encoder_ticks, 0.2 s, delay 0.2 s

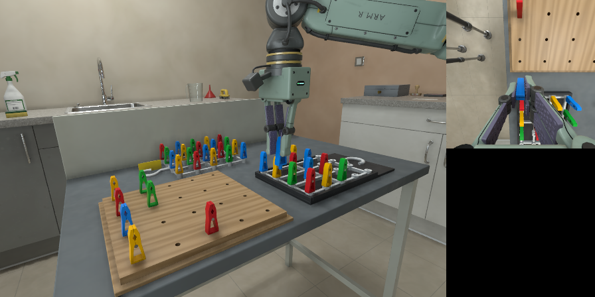R joints 55 107 -64 119 -62 102 -42, 590 59 152, 0 1 -100, 92 39 0, 12. Torso joints 545. Camera 146 228 281, 96 -11 -27, -13 -99 -4
2675,3264,1314,3400,1343,3213,1570,12,545

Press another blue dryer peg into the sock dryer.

2788,3261,1280,3324,1303,3224,1371,7,545
